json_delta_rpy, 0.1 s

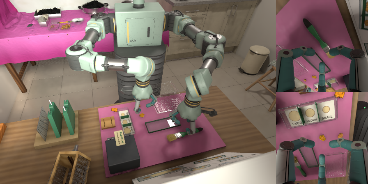R 496 -37 77, 0 0 -100, -85 53 0, 42, tips 0 -29 133, 25 14 133, -25 14 133. L 628 138 79, -2 2 -100, 100 9 -2, 42, tips 0 29 133, 24 -15 132, -25 -15 132. Base. Camera 1051 -126 688, -73 9 -67, 12 99 1

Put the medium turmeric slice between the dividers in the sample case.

{"right": {"position": {"x": 0.2, "y": 0.2, "z": -0.6}}}
